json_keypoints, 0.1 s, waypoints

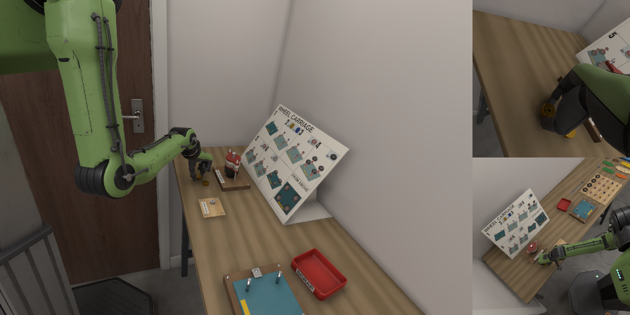R 401 -232 15, 0 0 -100, 98 -20 0, 12, tips 16 28 124, 17 66 125, 6 45 63, -10 43 56. Base. Camera -287 -607 533, 83 28 -47, 38 -92 12
{"arm": {"points": [401.4, -231.1, 134.7, 385.6, -228.4, 14.7, 417.0, -234.6, 14.7], "thumb": [15.7, 28.3, 124.0], "index": [16.9, 65.8, 125.1], "middle": [6.2, 45.0, 63.0], "ring": [-10.2, 42.8, 55.7]}, "base": [0.0, 0.0, 0.000]}

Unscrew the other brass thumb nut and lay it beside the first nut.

{"arm": {"points": [401.5, -230.9, 135.4, 383.6, -227.9, 15.4, 419.3, -235.1, 15.4], "thumb": [15.8, 26.5, 124.0], "index": [16.8, 69.7, 125.1], "middle": [6.1, 45.0, 63.0], "ring": [-10.2, 42.8, 55.6]}}
